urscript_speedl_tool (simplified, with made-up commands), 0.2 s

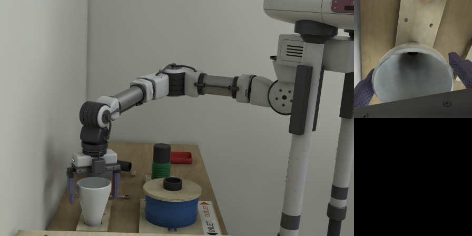R -195 517 1280, 0 100 0, 89 0 46, 110. Base. Camera 613, 1 22 98, 100 -6 0

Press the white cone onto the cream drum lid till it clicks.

speedl(in_tool([0.000, 0.000, 0.000, 0.00, 0.00, 0.00]), a=5)
rq_move(93)
set_base([0.000, 0.000, 0.00])
